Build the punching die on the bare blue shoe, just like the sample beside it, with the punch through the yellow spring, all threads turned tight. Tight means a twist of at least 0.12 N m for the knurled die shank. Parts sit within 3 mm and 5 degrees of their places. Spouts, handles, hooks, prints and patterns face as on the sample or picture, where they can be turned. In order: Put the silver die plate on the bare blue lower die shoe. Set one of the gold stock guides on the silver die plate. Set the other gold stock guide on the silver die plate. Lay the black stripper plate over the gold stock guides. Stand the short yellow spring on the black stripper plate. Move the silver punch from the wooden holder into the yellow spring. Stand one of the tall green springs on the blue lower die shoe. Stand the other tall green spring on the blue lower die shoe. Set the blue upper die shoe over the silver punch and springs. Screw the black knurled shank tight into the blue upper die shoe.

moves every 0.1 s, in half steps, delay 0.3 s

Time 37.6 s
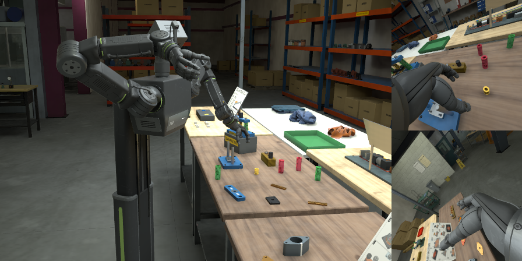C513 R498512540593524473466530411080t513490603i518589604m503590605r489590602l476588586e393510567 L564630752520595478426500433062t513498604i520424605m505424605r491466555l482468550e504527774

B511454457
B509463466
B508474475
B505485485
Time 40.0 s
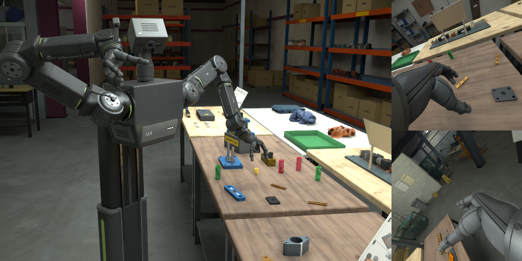C513 R457512495584523451446530421080t513490603i518589604m503590605r489590602l476588586e362510546 L572630685514595473412500452060t513502605i518418605m505442598r491466555l482468550e520527720

Lm501500495
hold
Lm500500497e486510511
Le472524523
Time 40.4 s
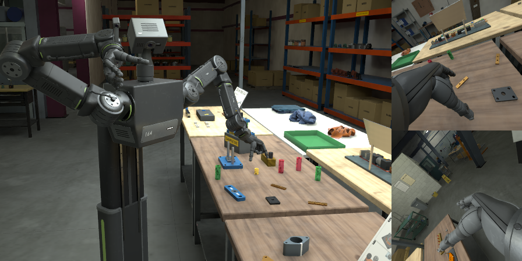C513 R457512495584523451446530421080t513490603i518589604m503590605r489590602l476588586e362510546 L572630685514595473412500452060t513510603i513412604m505464567r491466555l482468550e520527720

Le458536532
Le454542533
Le452548531
Le451550529
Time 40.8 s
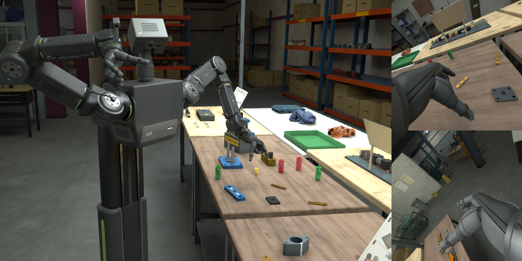C513 R457512495584524451446530421080t513490603i518589604m503590605r489590602l476588586e362510546 L572630685514595473412500452060t512510603i513412604m505464562r491466555l482468550e516530723

Le449556528
Le448562524
Le444566523
Le445570519
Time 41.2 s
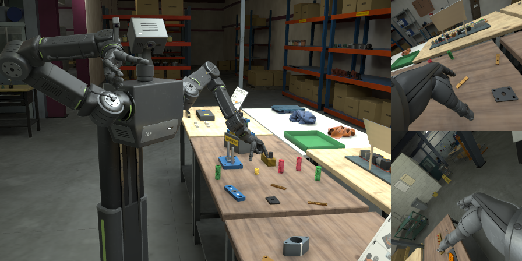C513 R457512495584523451446530421080t513490603i518589604m503590605r489590602l476588586e362510546 L572630686514595473412500452060t512510603i513412604m505464562r491466555l482468550e510536727

Re500500500 Le444574515
Le441582509
Le441588503
Le440594497
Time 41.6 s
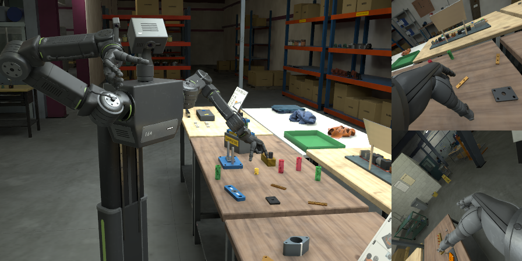C513 R457512495584524451446530421080t513490603i518589604m503590605r489590602l476588586e362510546 L572630686514595474412500452060t512510603i513412604m505464562r491466555l482468550e501547731

L502502500t500497501i499504501e451588491
L510512506498496500500t500492501i499509499e477560491
L520528514498492498500t500489497i500512493e502538491
L537550527497486497500t500488492i500510489
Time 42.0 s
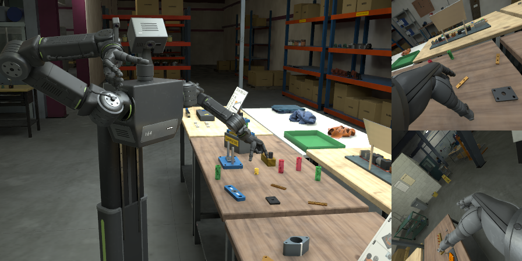C513 R457512495584523451446530421080t513490603i518589604m503590605r489590602l476588586e362510546 L572630686514595474412500452060t512510603i513412604m505464562r491466555l482468550e491561732

L551568538495482497500t500489487i500509487
L561580546495478495500t501490489i501510493
L564584547495476495500t501489493i501510496
L560576548497476495500t500496500i500499500e510598461
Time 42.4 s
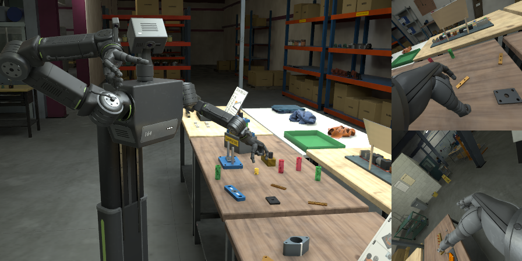C513 R457512495584523451446530421080t513490603i518589604m503590605r489590602l476588586e362510546 L574634687516595473414500449041t513498602i513426599m505464562r491466555l482468550e489570731

L555570543497478495500t500491498i501508498m500500498r500500499l501499499e476652430
L549568536495480495500t500497499i500503500m500499500r501500500l501500500e466672405
L543576529495482497500t500497499e485652397
L538574524497484497500t500499499i500503499m500500501e504610409
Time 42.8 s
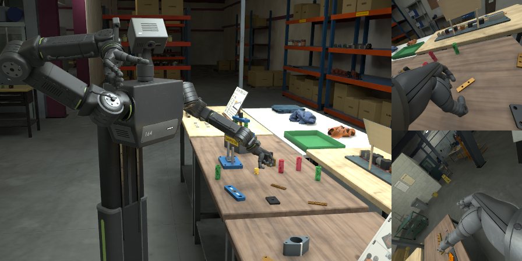C513 R457512495584524451446530421080t513490603i518589604m503590605r489590602l476588586e362510546 L585647695521594472421500439024t514486591i513436592m505464562r491466555l482468550e496579727

L527562519t501491498i502511496m500500498r500500498l500500498e510568434
L515540513500494498500t500501500i500499500m500501500r499500500l499500500e508538461
L506520507t500502501m500500501
Ll500500501
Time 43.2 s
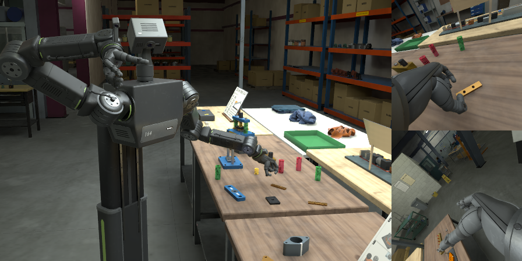C513 R457512495584523451446530421080t513490603i518589604m503590605r489590602l476588586e362510546 L594659701526592472428500431018t513482590i514440591m505463562r492466555l483467550e493604712

hold
hold
hold
hold
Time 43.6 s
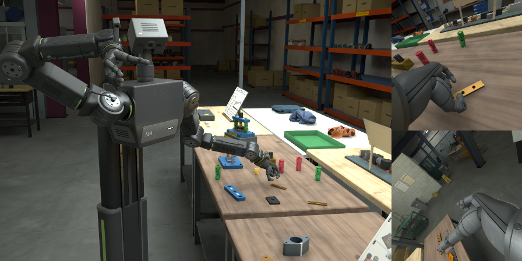C513 R457512495584524451446530421080t513490603i518589604m503590605r489590602l476588586e362510546 L596665703528592473430500429018t514482591i514440591m505463562r491467555l482467550e494608708

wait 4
L498482500e501486514
L500458500e503466532
L500420502e507434560
L500388500e513408575
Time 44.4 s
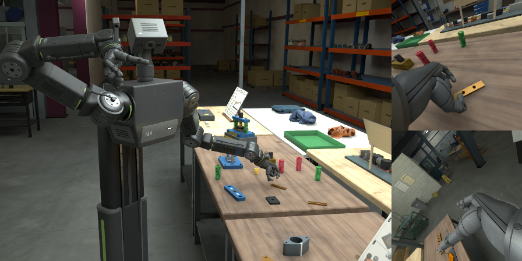C513 R457512495584523451446530421080t513490603i518589604m503590605r489590602l476588586e362510546 L596664703528592473430500429019t514482591i514439591m505463563r491467555l482467550e493609707

L500370500e512406571
L499368496e508422554
L499390496e503448532
L499418496e502468518
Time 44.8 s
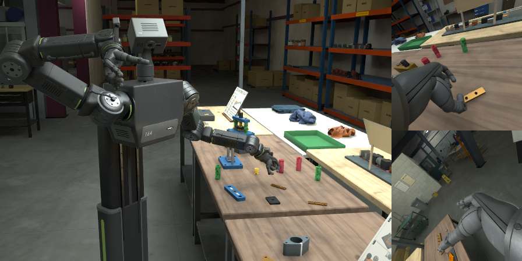C513 R457512495584523451446530421080t513490603i518589604m503590605r489590602l476588586e362510546 L596651703528592473430500428019t514482591i514439591m505463563r491467555l482467550e495596718

L500454498
hold
hold
hold
